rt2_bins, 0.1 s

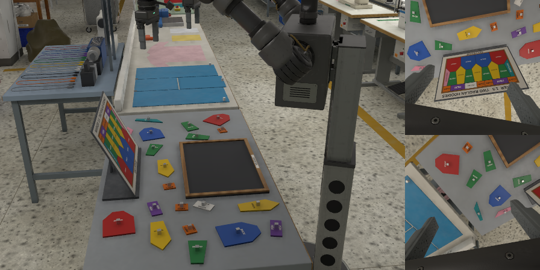R 591 -291 528, 0 0 -100, 0 100 0, 110. L 609 172 550, 0 0 -100, 0 100 0, 110. Base. Camera -83 1734 955, 27 -86 -42, -96 -29 -2

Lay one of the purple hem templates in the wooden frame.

0 128 127 126 128 128 130 0 127 129 125 128 128 127 0 128 128 128
